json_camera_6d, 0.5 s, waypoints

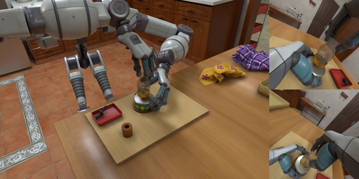R 31 -58 775, 8 82 56, 54 44 -72, 26, tips 22 33 153, 34 81 155, 8 77 154. L 47 41 852, -70 70 -10, -55 -44 71, 84, tips 22 -7 153, 30 -111 155, 6 -111 154. Base. Camera 1388, -7 -82 -57
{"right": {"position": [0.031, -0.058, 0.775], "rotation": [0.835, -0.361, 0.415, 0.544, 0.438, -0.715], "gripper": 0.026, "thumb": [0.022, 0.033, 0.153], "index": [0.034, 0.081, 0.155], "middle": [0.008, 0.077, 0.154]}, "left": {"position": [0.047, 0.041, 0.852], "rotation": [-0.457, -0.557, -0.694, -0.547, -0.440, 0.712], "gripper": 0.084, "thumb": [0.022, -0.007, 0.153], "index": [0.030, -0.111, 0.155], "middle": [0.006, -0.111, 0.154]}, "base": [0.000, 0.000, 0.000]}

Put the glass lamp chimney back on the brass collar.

{"right": {"position": [0.031, -0.058, 0.775], "rotation": [0.836, -0.360, 0.415, 0.545, 0.441, -0.714], "gripper": 0.028, "thumb": [0.022, 0.032, 0.153], "index": [0.034, 0.082, 0.155], "middle": [0.009, 0.078, 0.154]}, "left": {"position": [0.046, 0.041, 0.852], "rotation": [-0.456, -0.558, -0.693, -0.547, -0.439, 0.713], "gripper": 0.086, "thumb": [0.022, -0.006, 0.153], "index": [0.030, -0.111, 0.156], "middle": [0.006, -0.112, 0.155]}, "base": [0.000, 0.000, 0.000]}
